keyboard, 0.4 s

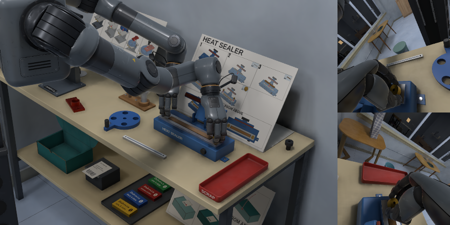R 177 926 1463, 0 100 0, 14 0 -99, 20, tips 17 27 124, 25 64 125, 6 64 125, -13 40 66. L 11 925 1626, 1 100 0, 16 0 99, 19, tips 16 -28 124, 25 -64 125, 6 -63 124, -13 -40 66. Base. Camera 1001, 1 50 87, 100 -2 0

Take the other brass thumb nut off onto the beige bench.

R> d1 q13 x18 thumb 1 12 -4 index 0 -7 -2 middle 0 -5 -2 ring 0 0 -4 L> a1 f1 q13 x18 thumb 1 -13 -4 index -1 7 -2 middle 0 6 -3 ring 0 0 -4
